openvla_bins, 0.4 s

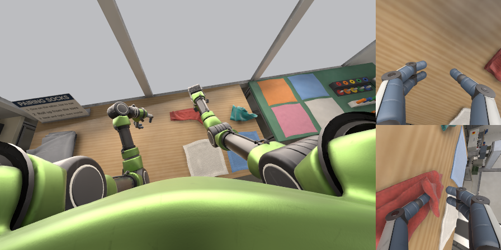R 149 -38 909, 58 78 23, 36 1 -93, 31, tips 0 -25 145, 12 23 146, -12 23 147. L -279 -11 827, -1 41 91, 85 -48 22, 45, tips 0 32 145, 12 -31 146, -12 -31 146. Base. Head -5 66. Camera 1653, 0 -41 -91

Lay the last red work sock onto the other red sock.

119 115 124 150 108 137 68 128 130 128 128 128 128 128 128 128 128 128 128 128 128 128 93 128 128 128 128 128 128 128 128 128 128 128 128 128 128
